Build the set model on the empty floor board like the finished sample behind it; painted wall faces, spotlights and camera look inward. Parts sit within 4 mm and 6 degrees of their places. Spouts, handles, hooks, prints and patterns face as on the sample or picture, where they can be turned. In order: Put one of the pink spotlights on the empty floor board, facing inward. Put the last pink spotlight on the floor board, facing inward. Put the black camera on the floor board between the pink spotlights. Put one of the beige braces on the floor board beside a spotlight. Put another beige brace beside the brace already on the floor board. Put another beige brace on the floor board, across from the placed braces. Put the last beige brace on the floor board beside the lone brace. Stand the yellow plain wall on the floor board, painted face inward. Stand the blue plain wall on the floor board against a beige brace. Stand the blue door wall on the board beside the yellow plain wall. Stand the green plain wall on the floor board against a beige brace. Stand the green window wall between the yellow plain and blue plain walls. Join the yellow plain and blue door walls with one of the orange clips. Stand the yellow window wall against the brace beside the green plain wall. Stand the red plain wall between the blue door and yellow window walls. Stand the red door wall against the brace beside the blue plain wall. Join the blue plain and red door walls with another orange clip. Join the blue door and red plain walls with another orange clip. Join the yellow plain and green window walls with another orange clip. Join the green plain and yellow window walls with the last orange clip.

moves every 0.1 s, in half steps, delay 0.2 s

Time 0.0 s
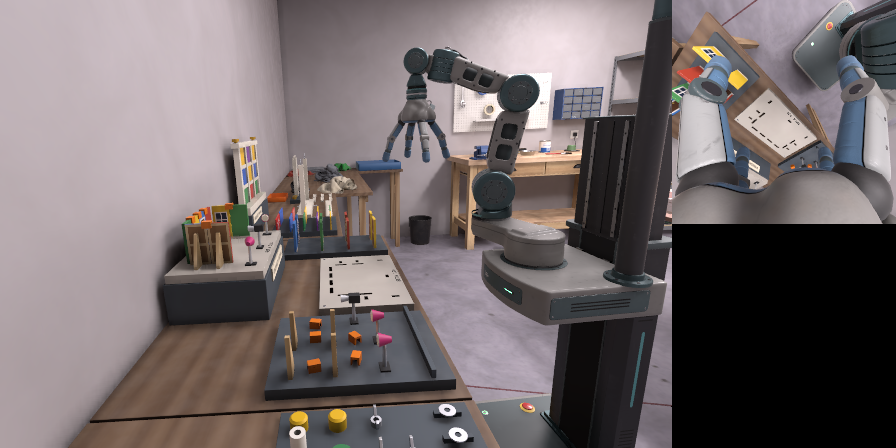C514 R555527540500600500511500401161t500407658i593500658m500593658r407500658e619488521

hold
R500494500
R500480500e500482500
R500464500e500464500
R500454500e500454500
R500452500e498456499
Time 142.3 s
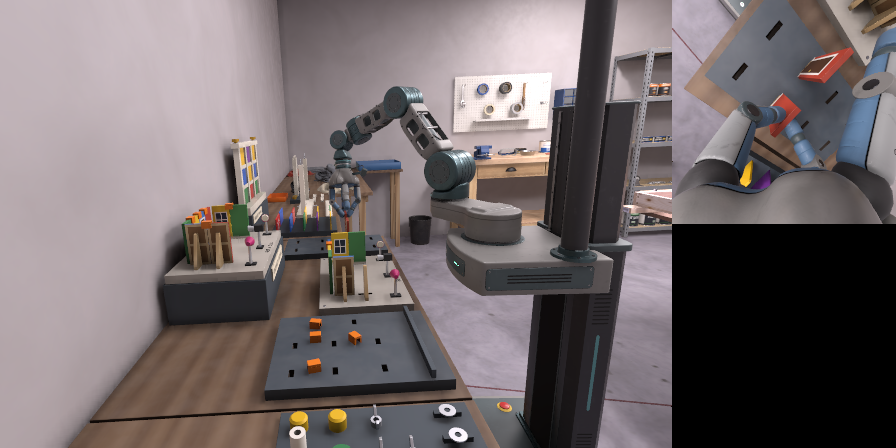C514 R500578586501597474400500496002t500491657i622500640m500511657r378500640e548487560

R471466464i493500505r507500505
R456476440i493500505r507500505
R448486420i493500505r507500505
R448490408i493500505r507500505e480488458
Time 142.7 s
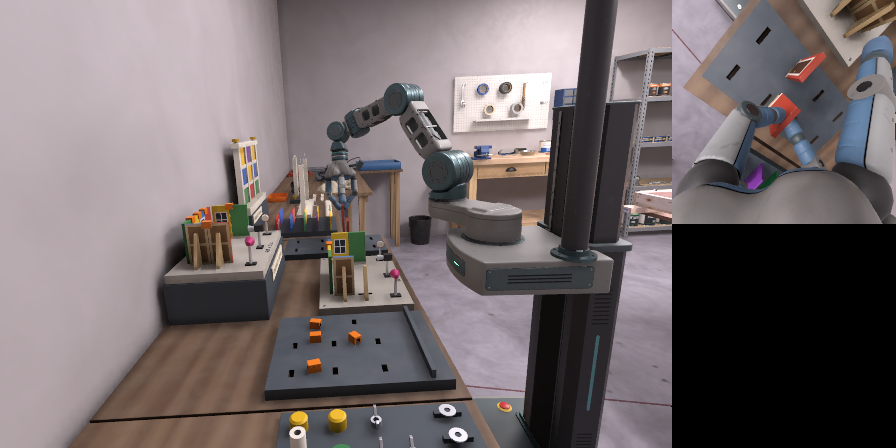C514 R494571578501597474400500496001t500491656i613500647m500511657r387500647e546485555

R454494402i493500505r507500505e484486456
R461496400e486484452
R468498397i499500500r501500501e491482448
R477498394i503500498r497500498e497482447
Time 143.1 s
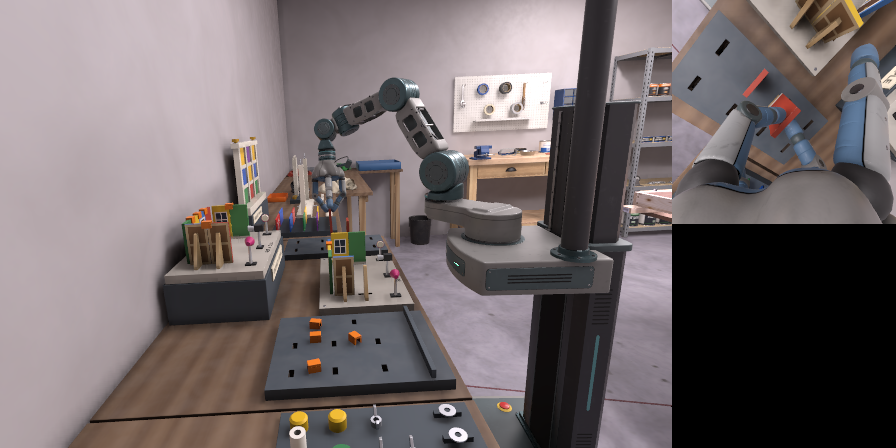C514 R485569558502597474400501496001t500491656i606500652m500511657r394500652e542482546

R487500393e503482449
R494502393t500525483i498500501
R504504392i498500501
R512506395
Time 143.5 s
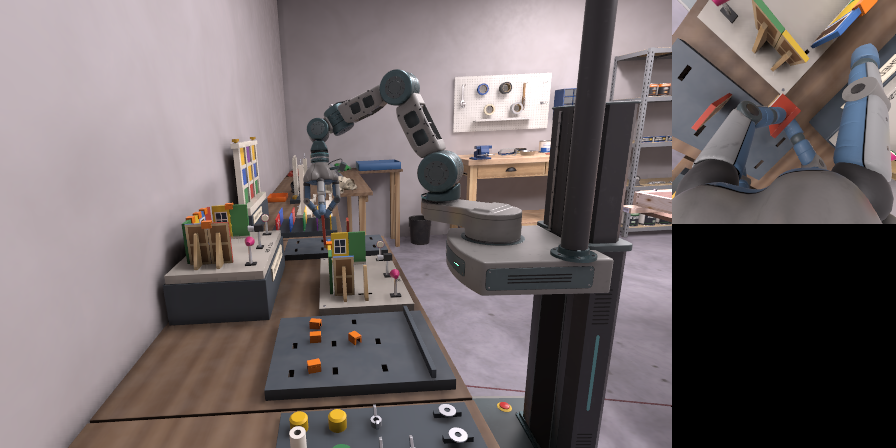C514 R481569538501597474400501496001t500491656i608500651m500511657r392500651e542479537

R516510407i498500501
R515514426i497500501m500462469
R510522456
R505526482i497500502
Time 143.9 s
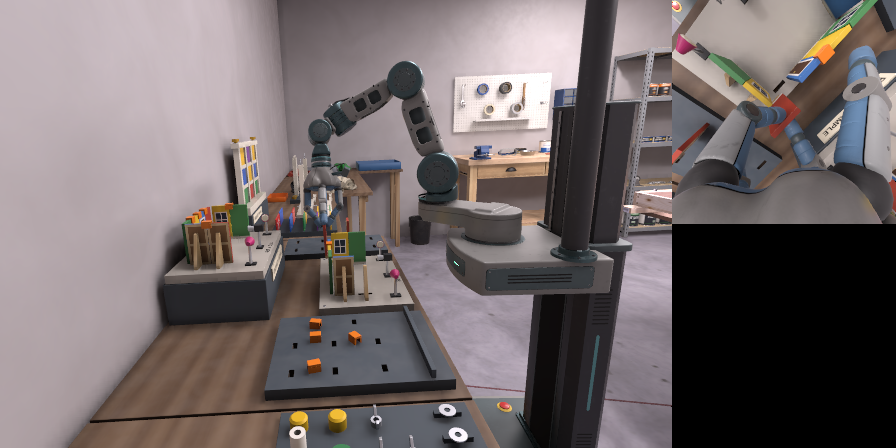C514 R484572515501597474400500496001t500491656i604500653m500511657r391500651e545475526

R502518497i495500502
hold
Ri498500501
Ri498500501
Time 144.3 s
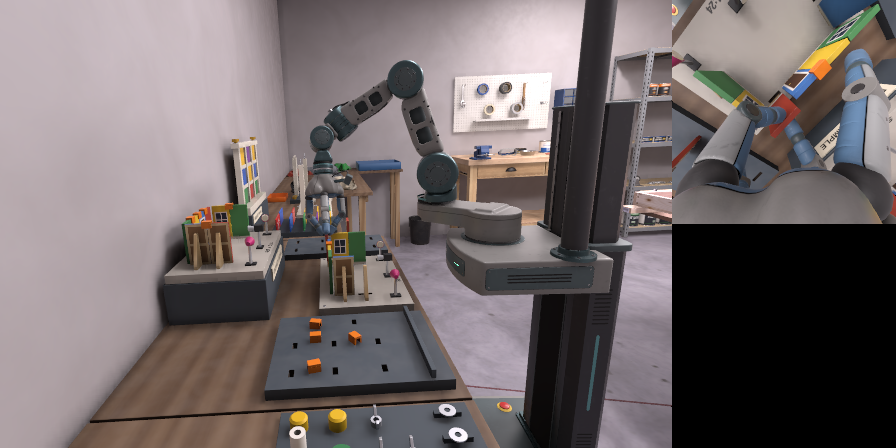C514 R485575513501597474400501496001t500491656i600500655m500511657r391500651e544475525

hold
R501500498501500503500
R505502496
R509504494499500504500
R509506497499502504500
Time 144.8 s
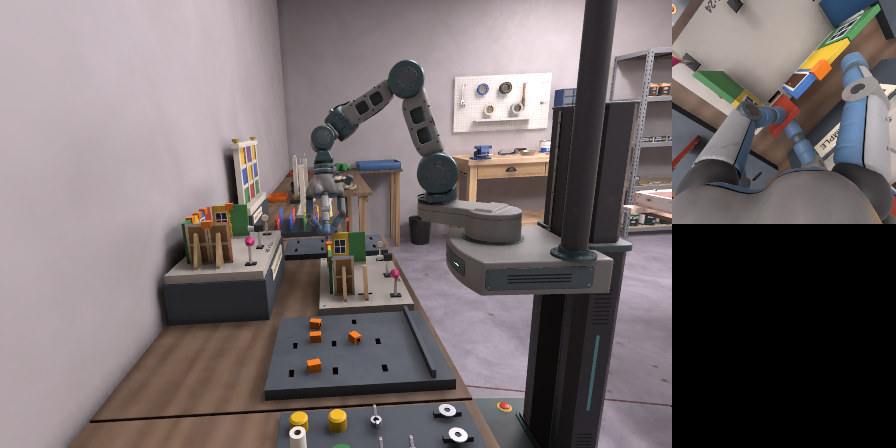C514 R485576513500597474400499496001t500491656i598500656m500511657r391500651e545475525

R507506497
R502510497
R499512497
R500512500
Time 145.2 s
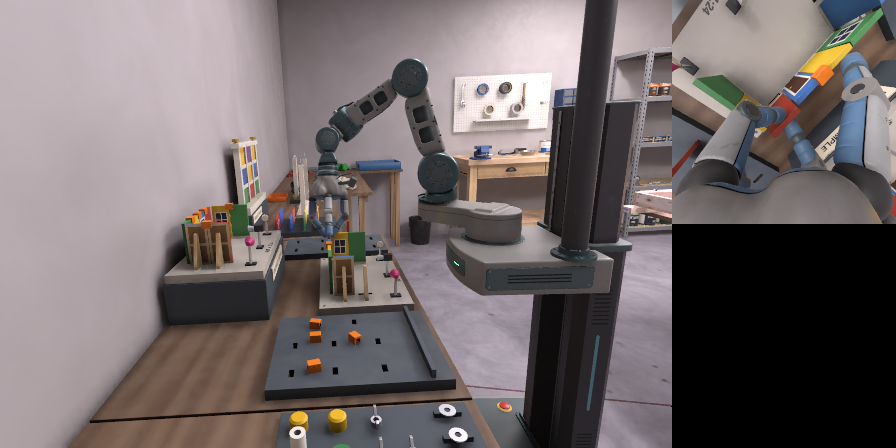C514 R487577512498596474400497497001t500491656i598500656m500511657r391500651e547475525

R500510500
R500510500
R500512500
R500514500
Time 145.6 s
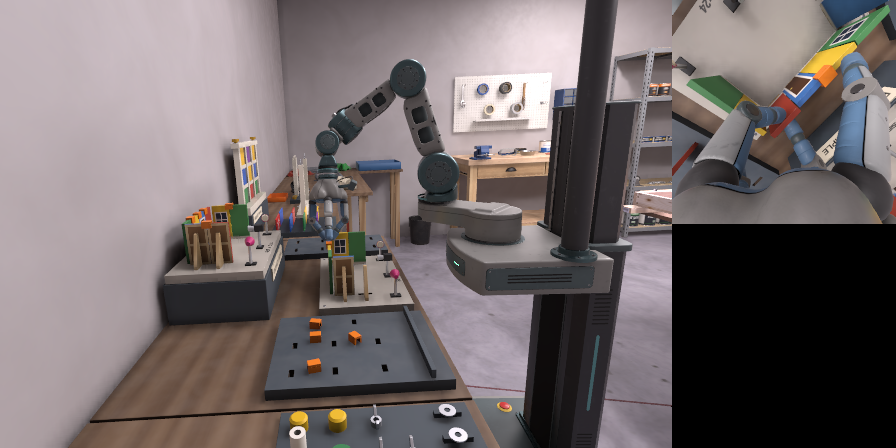C514 R487579512498596474400497497001t500491656i598500656m500511657r391500651e546475525

R500516500
R500516500
R500516500
R502520501
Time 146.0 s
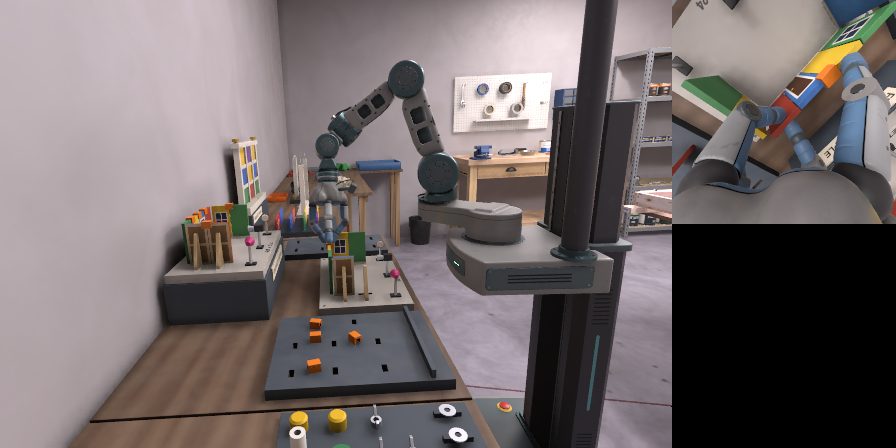C514 R487581512498596474400497497001t500491656i598500656m500511657r391500651e545475525

R500500500
hold
hold
hold
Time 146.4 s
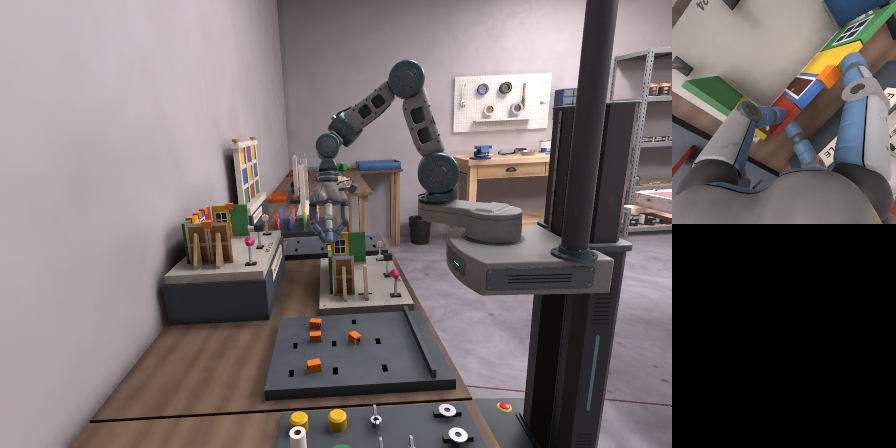C514 R487581512498596474400497497001t500491656i598500656m500511657r391500651e545475525

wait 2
R502500501t500518488m500472480
Rt500506497m500491495
R500498500t500499500m500501500
Rt500497500m500503500
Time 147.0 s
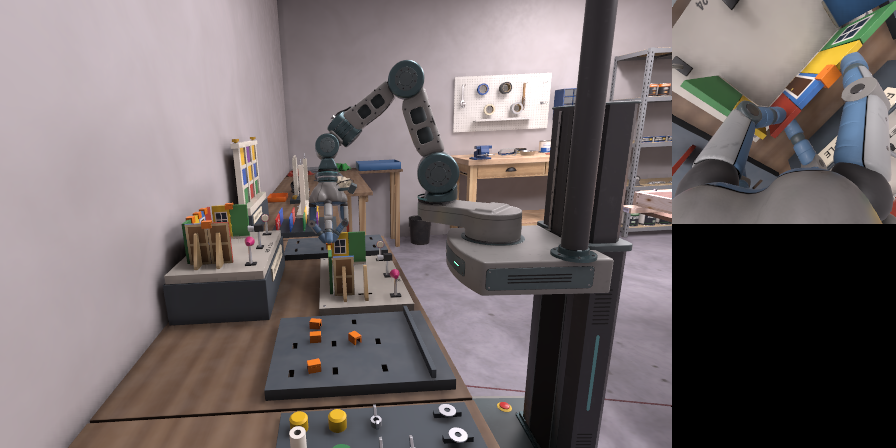C514 R487581512498596474400497497002t500491656i598500656m500511657r391500651e545475525

Rt500494500i502500499m500505500r499500499
R500496500t500487500i514500492m500512499r492500494
R500482500t500488501i517500490m500510500r493500495
R501470503t500492501i518500489m500507500r494500495
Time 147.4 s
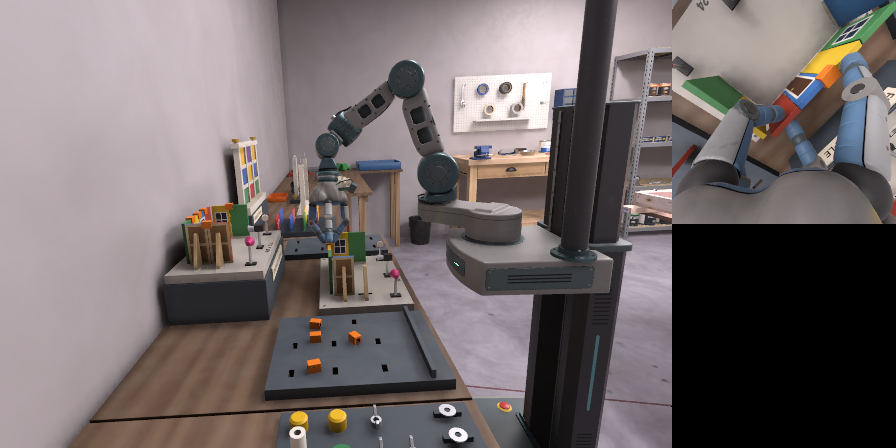C514 R487581512498596474400497497008t500488657i598500656m500515657r391500651e545475525

R507464519503500499500i514500490r494500495
R512466539507498500500i511500491r493500494
R519474565514500500500r492500493
R526484587523500498500
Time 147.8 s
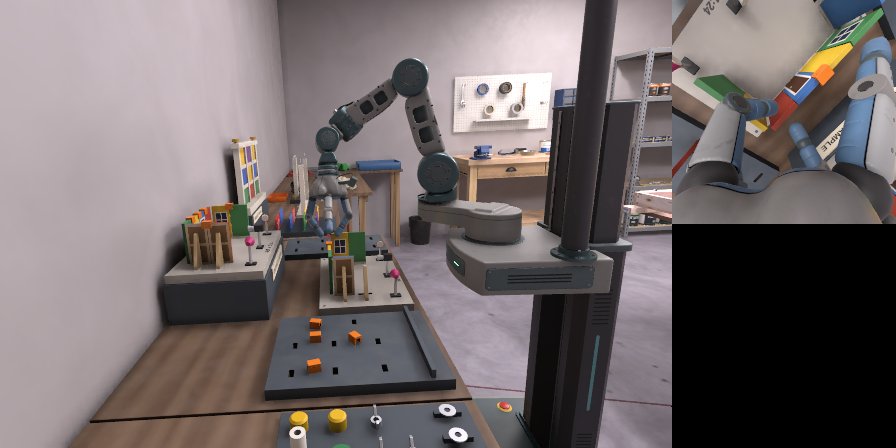C514 R487575513498597475400497497029t500476657i616500645m500524657r384500645e548474525

R531492598528500497500i502500498
R532496600530500498500
R531500602530500498500i501500499
R531504602530500498500
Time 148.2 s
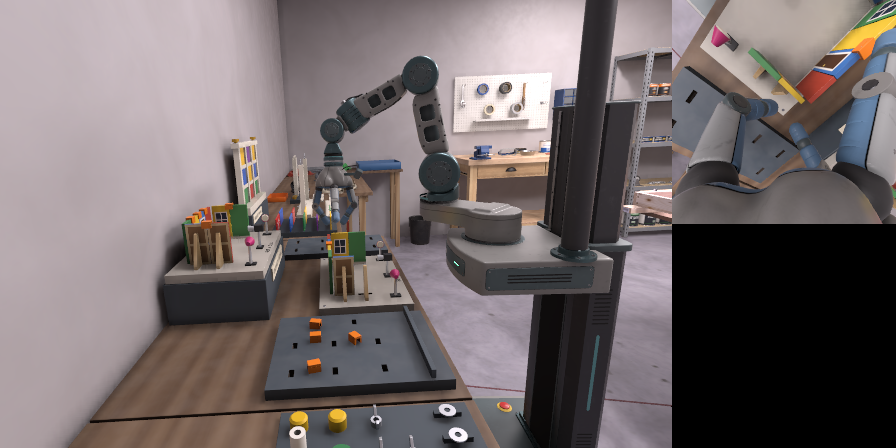C514 R493571533499600491400498496029t500476658i623500639m500524657r377500639e557473526

R529510596527500499500
R527514585524500499500
R519520561516500498500
R510522535508500498500
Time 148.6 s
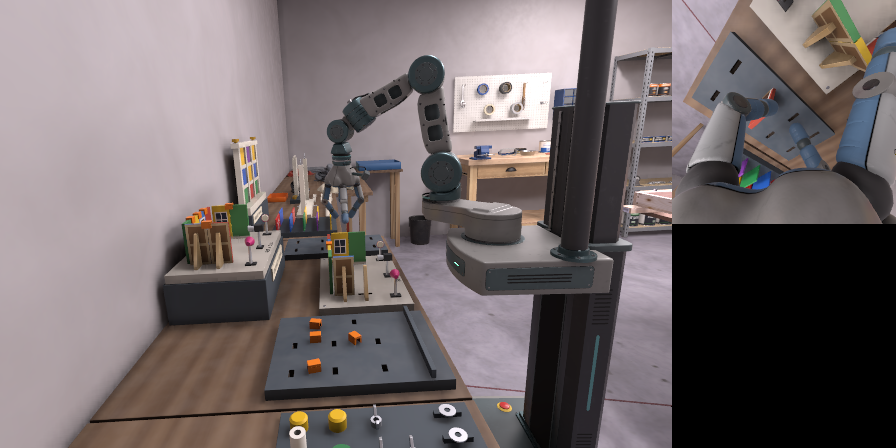C514 R498572552499600508400499496029t500476658i624500639m500524657r376500638e559473527

R502516516
hold
hold
R501500498
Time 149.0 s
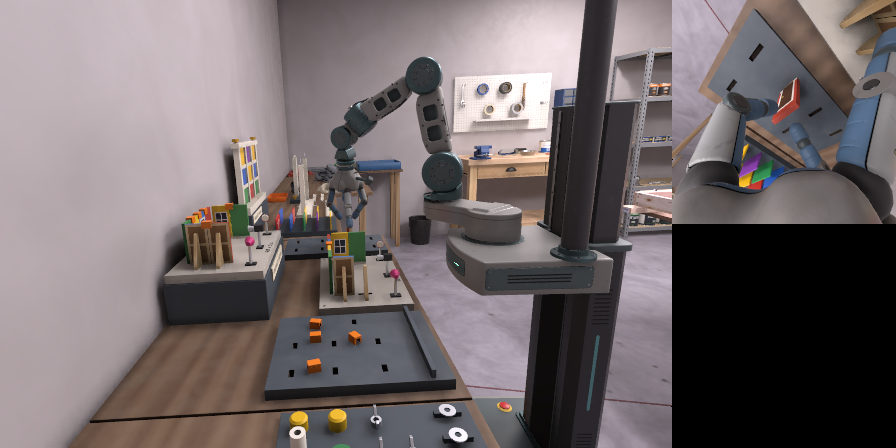C514 R501576562499599515400500496029t500476658i624500638m500524657r376500638e558473529

hold
R500504500t500505500m500496500
R500514500
R500520500t500505500m500496500
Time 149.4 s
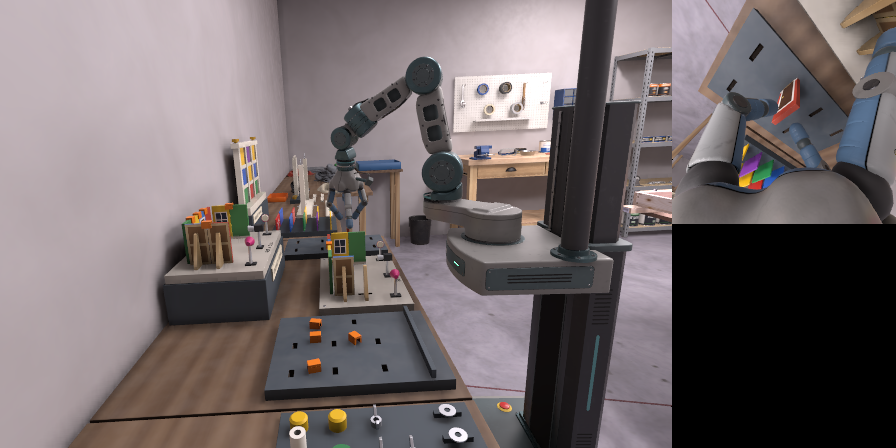C514 R501576561499599516400500496029t500476658i624500638m500524657r376500638e558473529

R500518500t500505500m500496500
R500514500t500505500m500496500
R500508500t500505500m500496500
R500504500t500505500m500496500
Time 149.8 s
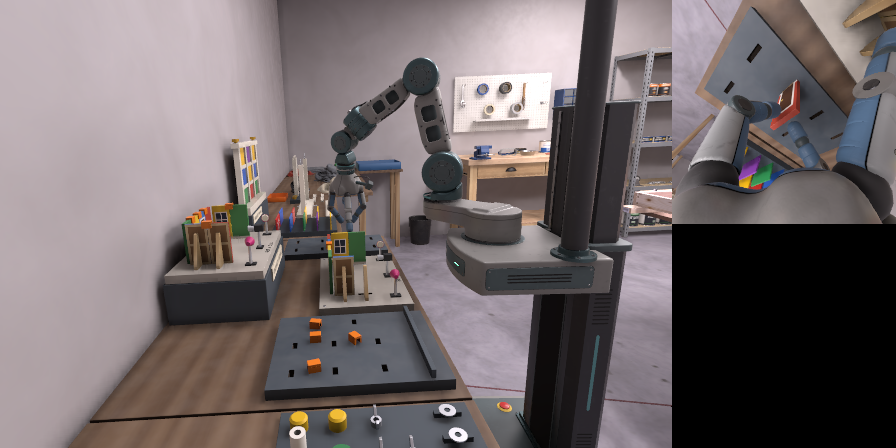C514 R501580561500599516400500496018t500483658i624500638m500519657r376500638e556474530

Rt500505500m500496500
Rt500505500m500496500
Rt500506500m500495500
R500494500t500501499m500499499
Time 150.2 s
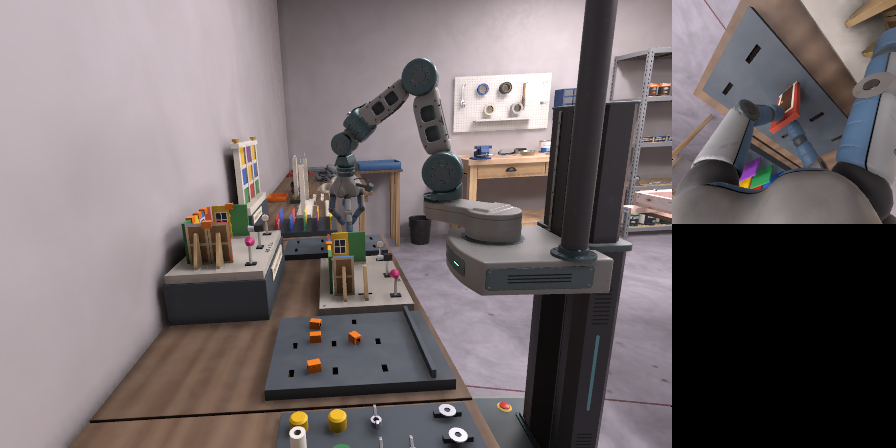C514 R501581561499599516400500496007t500489658i624500638m500515657r376500638e555474530

R500482500t500510493i499500501m500484490r503500503
R500464500500498500500t500520486i496500504m500469478r506500505
R501444498t500526481i493500506m500461469r507500506
R501424491500490500500i493500506m500463471r507500505
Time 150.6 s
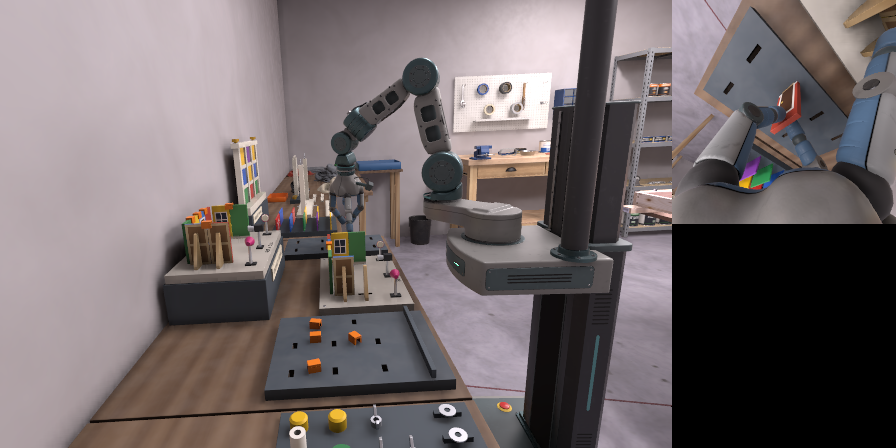C514 R501578562499599516400500496003t500491657i623500639m500513657r377500639e558473529

R501408477500478500500i493500506r507500505
R504408457500466500500i493500505r507500505e559494484
R508416438501458498500i493500505r507500505
R508434419501454498500r507500505
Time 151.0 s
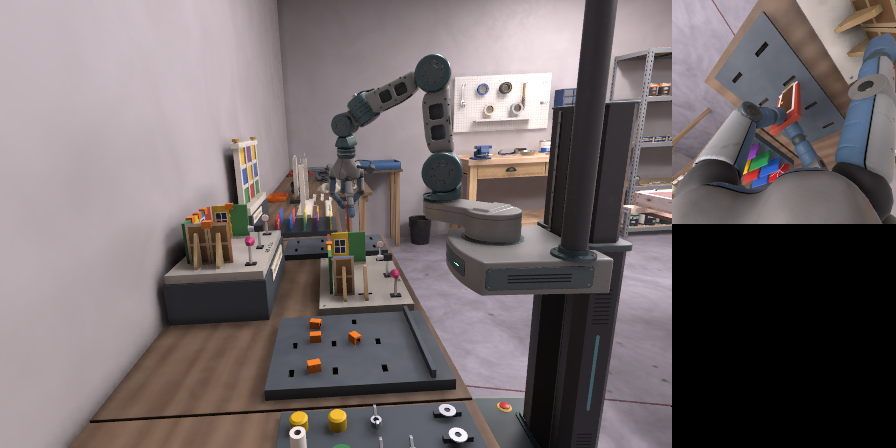C514 R501561558497599515401499485001t500492656i616500645m500512656r386500646e568472526

R508452405500454500500i493500504r507500504
R509470396498454499500t500524483i494500504r507500504
R512484392499454497500i494500503r508500504
R511494390499452497500i494500503r508500504
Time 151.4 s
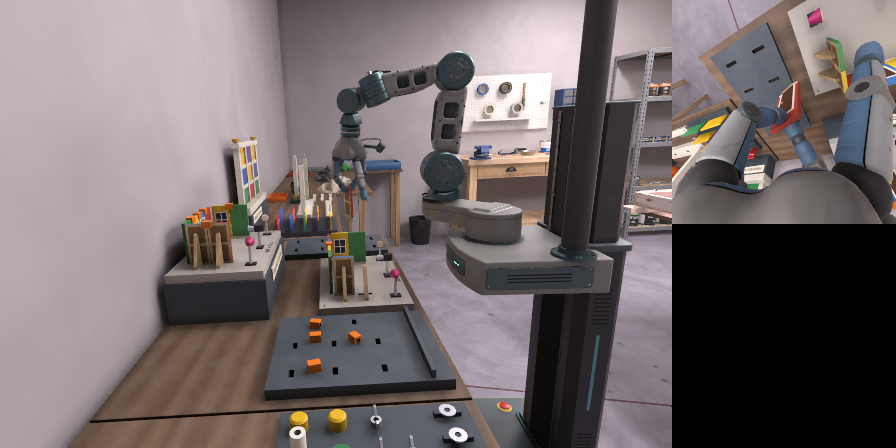C514 R503549543492599515410499457001t500492656i610500650m500512656r392500651e577472523

R511502390498452499500
R512508392498454499500i495500502
R512514392500454500500i495500502
R510518391500454500500
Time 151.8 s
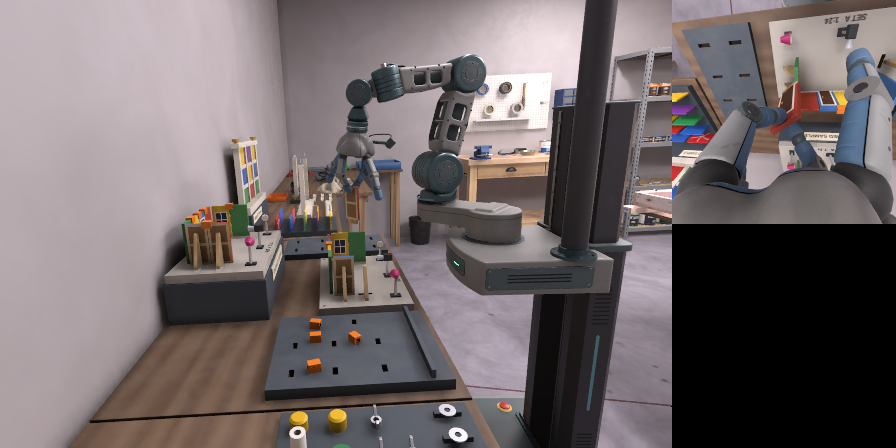C514 R506547518488599511432500426001t500492656i602500654m500512656r401500655e582475525

R512520392498454499500
R510524394498454499500
R511532397498452499500
R510542401498454499500
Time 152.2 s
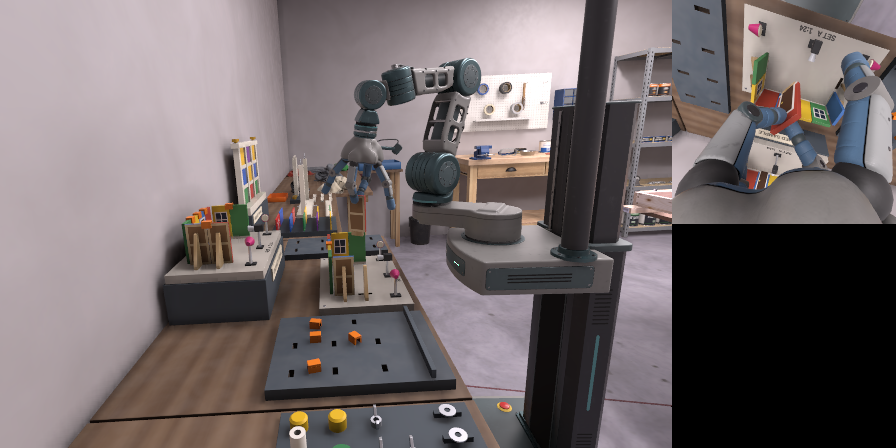C514 R508550498485599508457500410001t500492656i598500655m500512656r402500655e579476526

R510552406498454499500
R507564421498460499500e450482467
R505576441497472501500e448482463
R503574466497484501500e458488465
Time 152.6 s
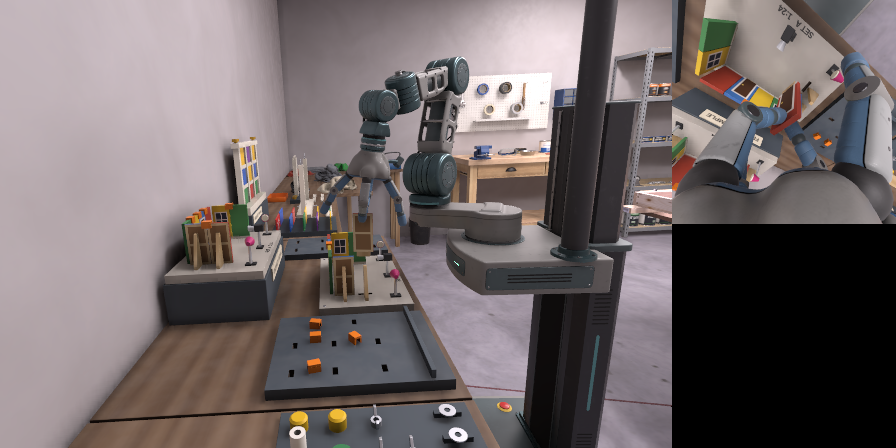C514 R510559476484599503490501401001t500492656i598500655m500512656r402500655e570474522

R501558484
R501536496
Rm500463470
hold
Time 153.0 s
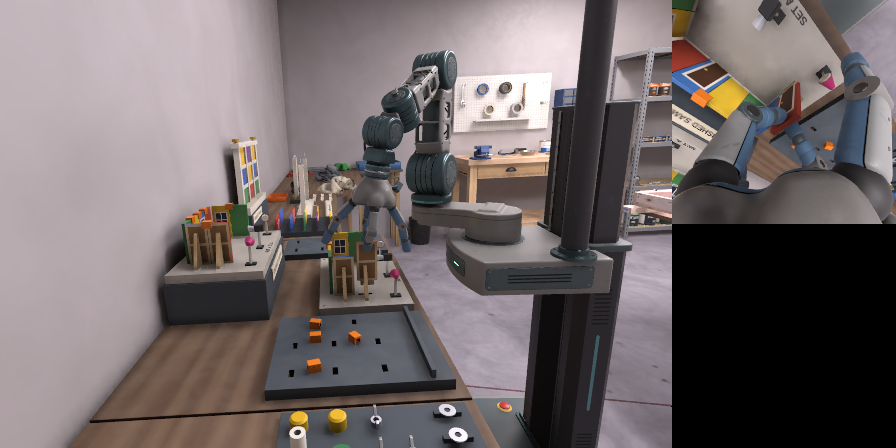C514 R511574467484599500504501400001t500492656i598500655m500512656r402500655e561472514

R499500502
hold
hold
hold
